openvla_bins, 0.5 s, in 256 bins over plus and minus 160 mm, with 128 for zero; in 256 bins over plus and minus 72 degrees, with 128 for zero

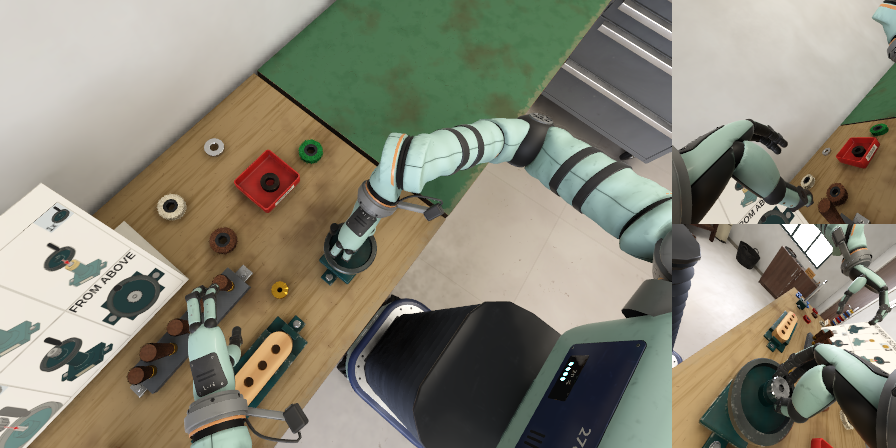R 28 39 613, -6 29 95, -70 67 -25, 15, tips 2 26 102, 21 53 105, 3 53 104. L -155 122 464, -13 -31 94, 37 87 34, 60, tips 12 -3 104, 18 -75 105, 3 -75 105. Base. Camera 710, 6 -29 -96

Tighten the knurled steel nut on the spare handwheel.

127 128 128 127 131 139 2 128 128 127 128 128 128 128 130 129 128 128 128 128 128 128 192 128 128 128 128 128 128 128 128 128 128 128 128
